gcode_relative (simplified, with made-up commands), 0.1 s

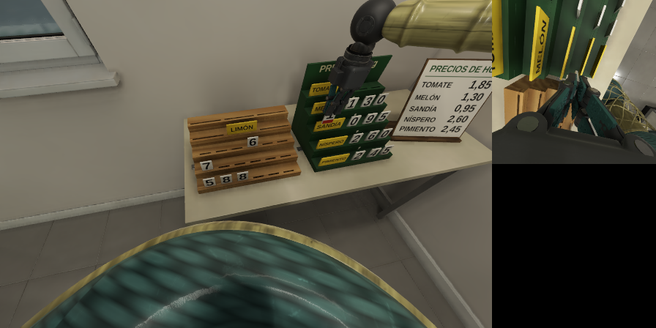R 686 -93 235, -1 1 -100, -86 -50 1, 4. Base. Head 18 53. Camera 121 22 601, 57 19 -80, 31 -95 0

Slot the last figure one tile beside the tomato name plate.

G91 G1 X20.6 Y-7.9 Z9.6 A0.0 B0.0 C0.0 S0.0
